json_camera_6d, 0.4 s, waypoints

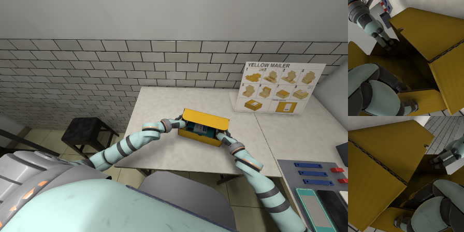R 251 55 585, 35 -63 69, -93 -30 20, 0, tips 14 35 103, 18 44 105, 3 45 104. L 48 0 610, 29 -55 78, -96 -20 22, 0, tips 13 -35 104, 17 -47 105, 4 -49 105. Base. Head 18 51. Camera 1459, -1 -60 -80
{"right": {"position": [0.251, 0.055, 0.585], "rotation": [-0.083, 0.712, 0.698, -0.932, -0.303, 0.199], "gripper": 0.000, "thumb": [0.014, 0.035, 0.103], "index": [0.018, 0.044, 0.105], "middle": [0.003, 0.045, 0.104]}, "left": {"position": [0.048, 0.000, 0.610], "rotation": [-0.038, 0.809, 0.587, -0.955, -0.202, 0.216], "gripper": 0.000, "thumb": [0.013, -0.035, 0.104], "index": [0.017, -0.047, 0.105], "middle": [0.004, -0.049, 0.105]}, "base": [0.000, 0.000, 0.000], "head": [0.321, 0.888]}

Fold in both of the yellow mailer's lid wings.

{"right": {"position": [0.251, 0.054, 0.586], "rotation": [-0.083, 0.712, 0.697, -0.931, -0.304, 0.200], "gripper": 0.000, "thumb": [0.019, 0.064, 0.086], "index": [0.015, 0.022, 0.092], "middle": [0.004, 0.038, 0.101]}, "left": {"position": [0.047, 0.004, 0.608], "rotation": [-0.039, 0.810, 0.585, -0.955, -0.202, 0.215], "gripper": 0.011, "thumb": [0.013, -0.027, 0.104], "index": [0.018, -0.053, 0.106], "middle": [0.004, -0.056, 0.105]}, "base": [0.000, 0.000, 0.000], "head": [0.320, 0.887]}
